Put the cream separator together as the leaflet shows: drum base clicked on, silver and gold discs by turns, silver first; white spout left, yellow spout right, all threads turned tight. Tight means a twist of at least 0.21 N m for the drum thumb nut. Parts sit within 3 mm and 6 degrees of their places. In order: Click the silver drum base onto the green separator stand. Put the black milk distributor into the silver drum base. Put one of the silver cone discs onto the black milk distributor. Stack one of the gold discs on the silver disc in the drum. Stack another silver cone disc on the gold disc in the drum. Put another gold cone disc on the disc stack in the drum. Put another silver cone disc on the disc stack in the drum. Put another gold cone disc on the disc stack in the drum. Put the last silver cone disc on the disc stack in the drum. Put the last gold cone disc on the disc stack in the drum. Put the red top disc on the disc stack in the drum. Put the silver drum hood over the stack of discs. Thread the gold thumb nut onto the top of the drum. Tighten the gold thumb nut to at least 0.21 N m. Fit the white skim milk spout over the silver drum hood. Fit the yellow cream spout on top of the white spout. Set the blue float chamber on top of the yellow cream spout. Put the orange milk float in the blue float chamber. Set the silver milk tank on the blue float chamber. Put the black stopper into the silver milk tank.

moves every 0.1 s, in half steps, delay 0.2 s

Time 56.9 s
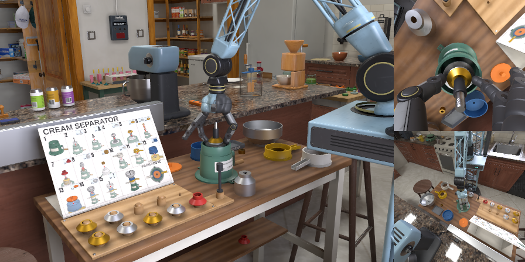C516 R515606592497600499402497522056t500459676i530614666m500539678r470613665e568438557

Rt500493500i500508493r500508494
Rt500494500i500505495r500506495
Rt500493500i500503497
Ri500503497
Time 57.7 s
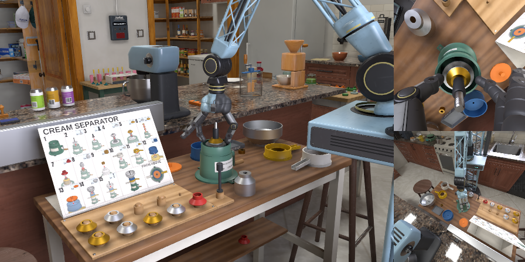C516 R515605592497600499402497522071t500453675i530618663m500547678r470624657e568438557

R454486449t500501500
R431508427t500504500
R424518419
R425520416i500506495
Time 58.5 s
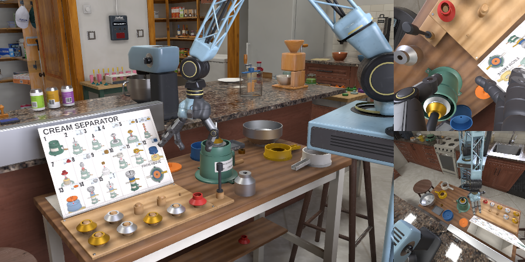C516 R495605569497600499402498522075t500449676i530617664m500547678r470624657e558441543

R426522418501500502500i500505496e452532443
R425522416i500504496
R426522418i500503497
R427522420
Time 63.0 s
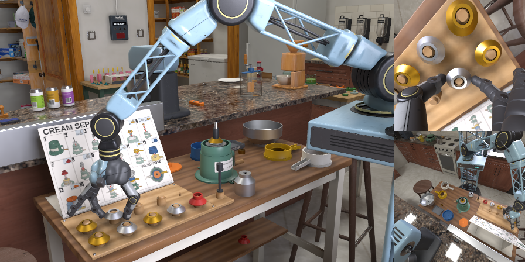C516 R433633502497600501401497513055t500459676i530618662m500537678r470620660e520486504

R539440543500488500500i500496503r500494504
R559450564500484500500
R568456575499482498500
R568456575499482498500
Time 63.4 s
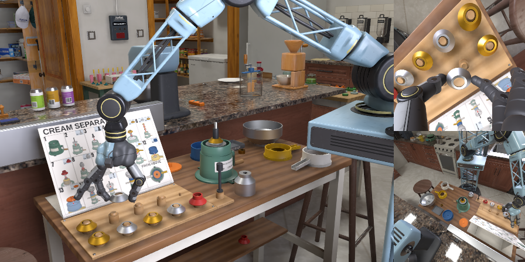C516 R437622507497600501400497509055t500459676i530615665m500537678r470615664e525475506

R567456574499482498500
R570454575501482497500
R570454575501482497500
R568456575499482498500
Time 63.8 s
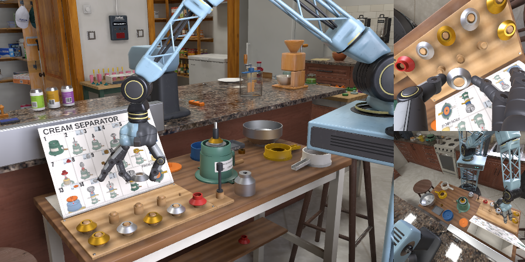C516 R453612524497600500400497493055t500459676i530614666m500537678r470613665e534460518

R568456575499482498500
R568456575501482497500
R569456573501482497500
R569456573499482498500
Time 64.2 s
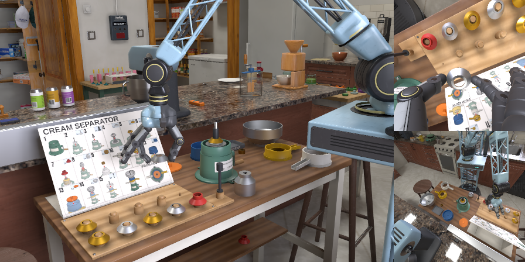C516 R468602540497600499402497480055t500459676i530614666m500537678r470613665e546448529

R568456575499482498500
R568454575500482500500
R567456574502482499500
R568456575501482497500e562468524
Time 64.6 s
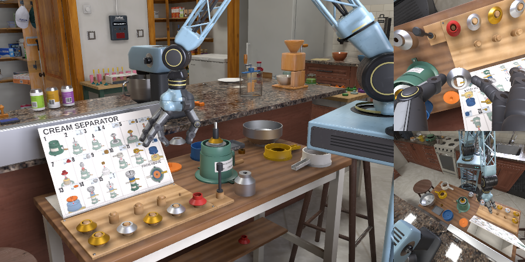C516 R480594554497600499405497468055t500459676i530614666m500537678r470613665e559439538

R568456575499482498500e561470523
R570456575499482498500
R570462577499482498500
R570474577501482497500
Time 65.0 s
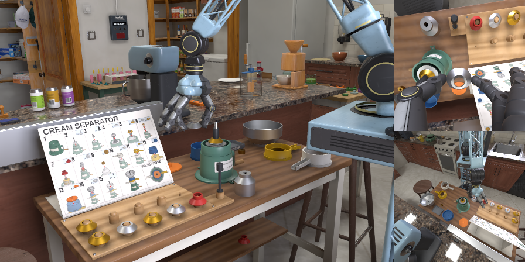C516 R496583571497600499411496454055t500459676i530614666m500537678r470613665e573432545

R568494575501482497500
R562512567500482500500
R542528545500488500500
R519534523
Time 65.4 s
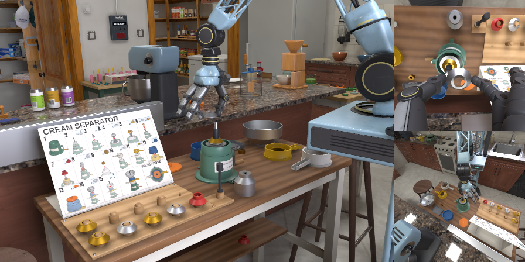C516 R511580587498600498419497442055t500459676i530614666m500537678r470613665e584427550

R504524505501500497500
hold
R502500499
hold
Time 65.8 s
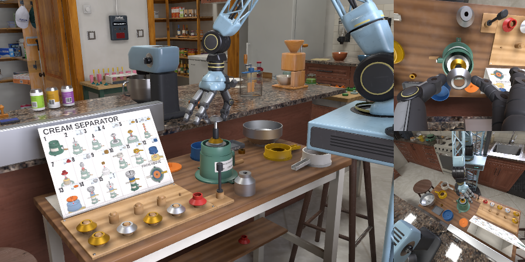C516 R515585591498600498421497439055t500459676i530614666m500537678r470613665e584429555

hold
hold
hold
R500512500498500501500
R501526502
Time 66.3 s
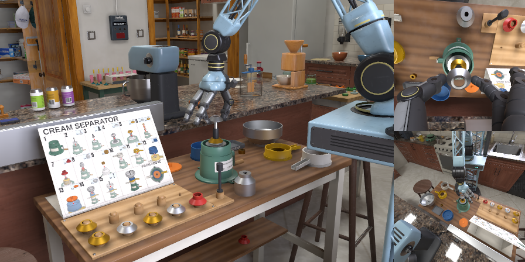C516 R515585591498600498421497439055t500459676i530614666m500537678r470613665e584429555

R501542502497500499500
R498548501
R500544500
R500534500
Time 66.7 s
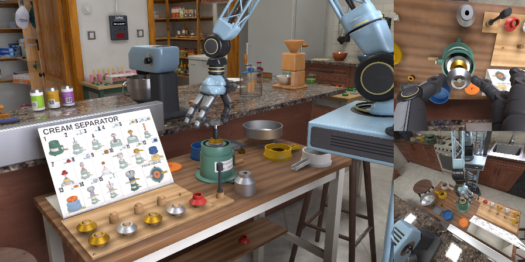C516 R515590592498600497421497439055t500459676i530614666m500537678r470613665e581431558

R500532500
R500536500
R500538500
R500534500
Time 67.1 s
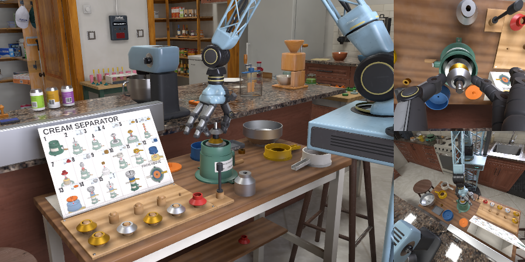C516 R515598592499600497421497439055t500459676i530614666m500537678r470613665e576435562

R500522500
hold
hold
hold
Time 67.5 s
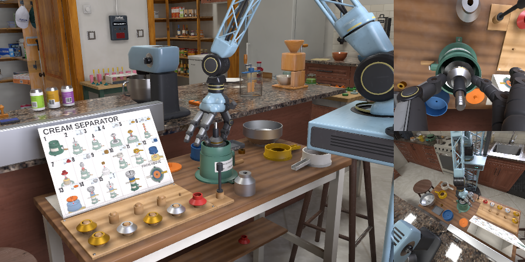C516 R515605591499600497421497439055t500459676i530614666m500537678r470613665e572439564

hold
Rt500501500m500499500
Rt500499500m500501500
hold
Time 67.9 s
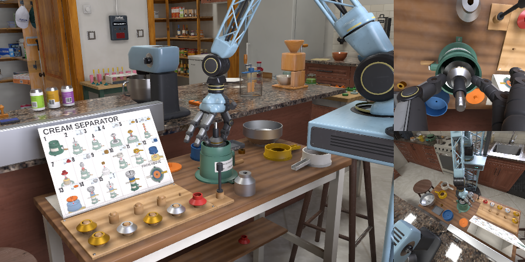C516 R515605592498600497421497439055t500459676i530614666m500537678r470613665e572439564

Rt500498500m500501500
Rm500501500
Rt500496500m500503500
Rt500493500i500504497m500508500r500504498
Rt500493500i500507494m500509500r500507495
Rt500495500i500509493r500508494
Rt500495500i500507494r500507495
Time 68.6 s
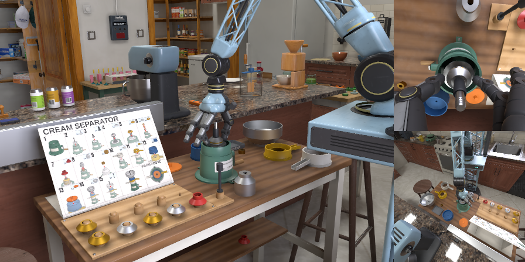C516 R515605591498600497421497439065t500454676i530615665m500543678r470616664e572439564

Rt500495500i500505496r500505496
hold
Rt500494500
R503496501t500494500r500502498
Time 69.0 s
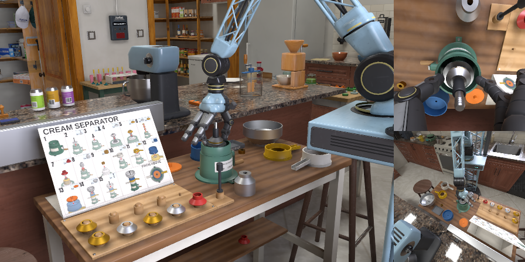C516 R515605591498600497421497439071t500453676i530623658m500547678r470624658e572439564

R503478501t500493500
R502456499r500503497
R495430493t500498500
R486412486t500502500
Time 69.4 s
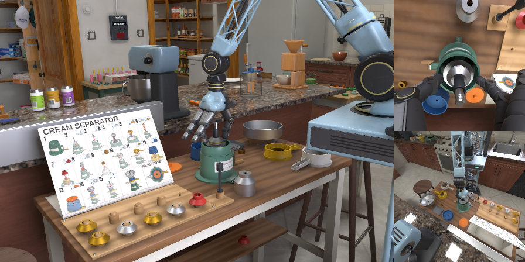C516 R515602592498600497421497439076t500449676i530624657m500548678r470622659e573438564

R473404473500498500500
R462412459500496500500r500504496
R445444443500494500500t500502500e500486458
R432480431499492498500e472502470
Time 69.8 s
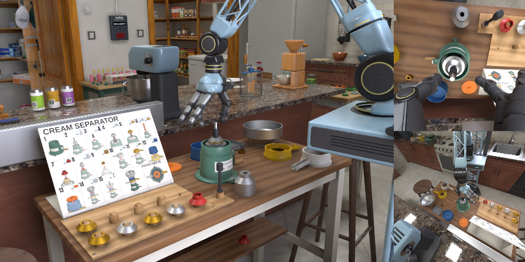C516 R512586589498600497421497439076t500448676i530624657m500548678r470622659e582430556

R426512425499492498500e453518481
R426528425498492501500e444524486
R429536426498494501500e440528486
R429538426500494500500e440530486
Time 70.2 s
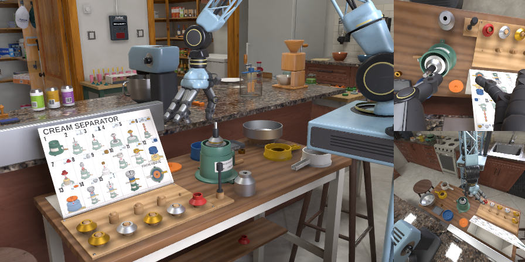C516 R497581573499600497425497434074t500450676i530624657m500548678r470622659e578430549

R428538424501492502500e441534483
R430536423501492502500
R430534425501492502500
R429536426501492502500
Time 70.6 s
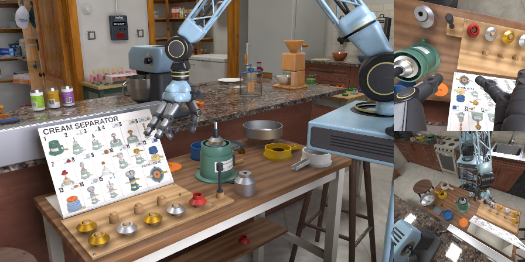C516 R482589557499600497428497430074t500450676i530624657m500548678r470622659e565436545

R429536426499492503500
R428536424499494503500
R429534426501494502500
R429536426501492502500
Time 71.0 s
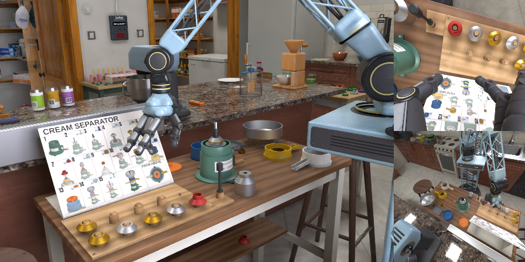C516 R467597541499600497432497427074t500450676i530624657m500548678r470622659e552445540

R428536424499492503500
R429536426499492503500
R429534426501492502500
R429534426501492502500e450558454
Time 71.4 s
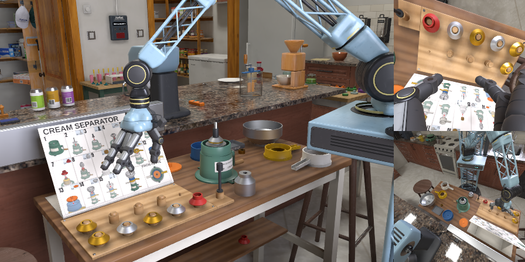C516 R452604526499600497436497423074t500450676i530624657m500548678r470622659e540456533

R429536426501492502500
R429536426501494502500
R429536426499494503500
R429536426499492503500
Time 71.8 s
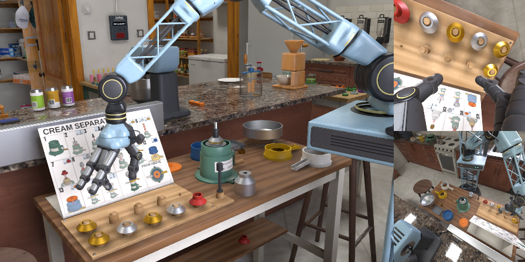C516 R436612510500600498440498420074t500450676i530624657m500548678r470622659e528469524

R432534429499492503500
R438532433501494502500
R453530453501496502500
R473528472
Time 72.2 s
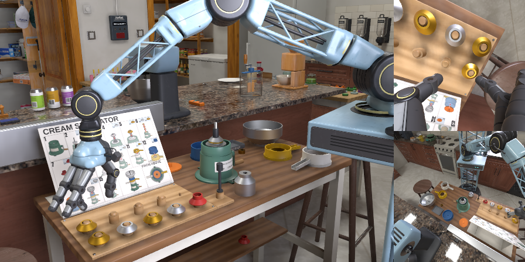C516 R422619494500600497445498417074t500450676i530624657m500548678r470622659e519485516

R488516491
R497504497
R500498500499498503500
hold
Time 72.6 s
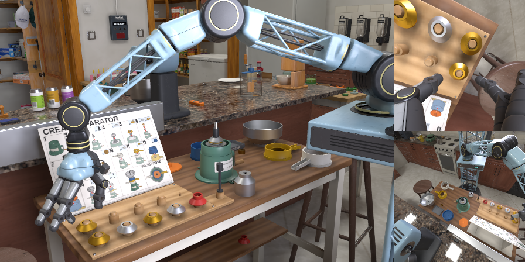C516 R416624489500600498446498416074t500450676i530624657m500548678r470622659e515496511

hold
hold
R500514500
R500530500
